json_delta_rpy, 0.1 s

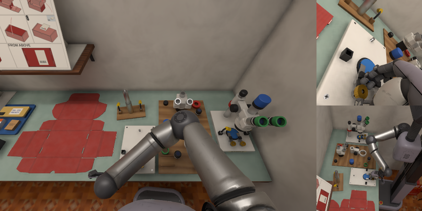R 248 141 49, 0 0 -100, 94 -34 0, 22, tips 10 21 104, 21 54 105, 6 56 104, -8 34 50. Base. Camera 123 6 683, 59 5 -81, 8 -100 0

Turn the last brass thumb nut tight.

{"arm": {"rotation": {"roll": 0.0, "pitch": 0.0, "yaw": 5.9}, "grip": 0.32, "index": {"index_x": 0.1, "index_y": 1.8, "index_z": 0.2}, "ring": {"ring_x": 0.0, "ring_y": 0.0, "ring_z": 1.8}}}
